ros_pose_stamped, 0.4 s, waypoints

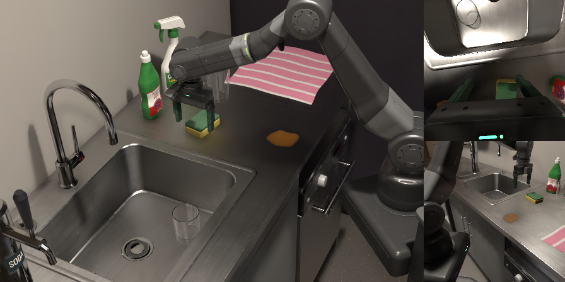R 422 474 997, 0 0 -100, 75 67 0, 98. Camera -1030 797 2077, 77 -20 -61, -29 -96 -5
pose: {position: {x: 0.4220, y: 0.4735, z: 0.9970}, orientation: {x: -0.409, y: -0.913, z: 0.000, w: 0.003}}
gripper: {position: 0.0975}

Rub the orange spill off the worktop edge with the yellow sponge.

pose: {position: {x: 0.5028, y: 0.4343, z: 0.9890}, orientation: {x: -0.456, y: -0.890, z: -0.002, w: 0.001}}
